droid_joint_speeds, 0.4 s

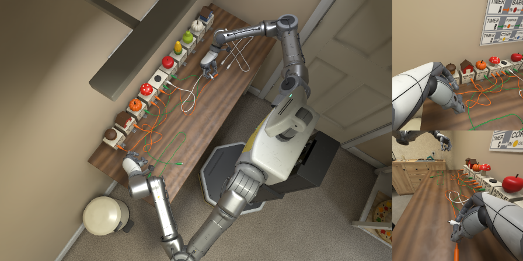R joints 41 71 -57 103 124 -57 -32, 491 -280 60, -47 25 -85, 48 88 0, 0, tips 18 38 122, 19 59 123, 7 49 67, -11 46 60. L joints 0 69 -1 132 69 -55 53, 520 336 202, 0 -54 -84, -100 0 0, 5, tips 17 -36 122, 18 -66 124, 7 -47 80, -11 -44 72. Torso joints 766. Base. Camera 220 455 1513, 11 -27 -96, -84 -54 6

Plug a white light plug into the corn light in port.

[-0.09, 0.18, -0.07, 0.26, -0.27, 0.69, 0.65, 1.00, 0.000, 0.000, 0.000, 0.000, 0.000, 0.000, 0.000, 0.000, 0.000, 0.000, 0.000, 0.000, 0.00, 0.00, 0.00, 0.00, 0.00, 0.00, 0.00, 0.96, 0.000, 0.000, 0.000, 0.000, 0.000, 0.000, 0.000, 0.000, 0.000, 0.000, 0.000, 0.000, 0.000, 0.000, 0.000, 0.000]
